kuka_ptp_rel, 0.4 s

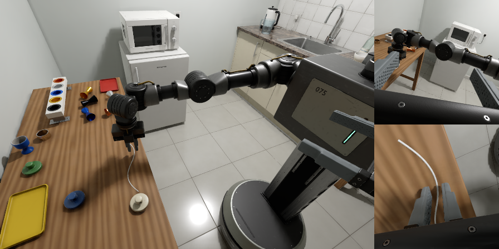R joints 79 8 6 15 -53 -96 -35, 729 -301 37, 0 0 -100, -98 19 0, 17. L joints 68 45 -18 134 -56 10 -66, 429 108 396, 23 -97 -7, -97 -24 5, 110. Torso joints 673. Camera 746 206 595, -34 -66 -67, -91 41 5

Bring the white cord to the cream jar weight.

R: PTP_REL {A1 -1.59, A2 -0.06, A3 -1.33, A4 0.53, A5 2.30, A6 1.86, A7 -1.54}
